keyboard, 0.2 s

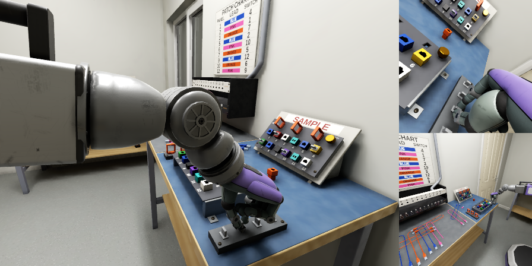R 83 246 273, 0 100 0, 93 0 37, 0, tips 21 38 123, 21 55 121, 5 29 74, -8 27 70, -18 29 63. Base. Camera 285, 0 29 96, 100 -2 0

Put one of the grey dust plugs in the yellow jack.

> a2 r15 w7
